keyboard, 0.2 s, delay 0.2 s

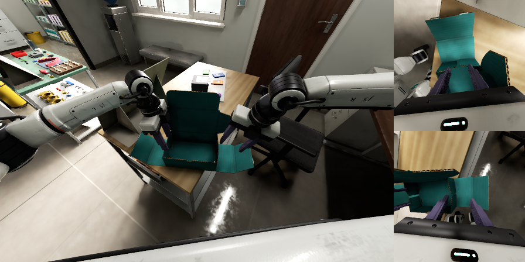R 132 408 282, -21 96 16, 91 25 -32, 68. L -126 444 322, 11 99 -1, 11 -1 99, 55. Base. Head -7 50. Camera 1332, 0 76 65, 100 0 0

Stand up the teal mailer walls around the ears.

R> d29 f2 k4 e18 l1 L> f1
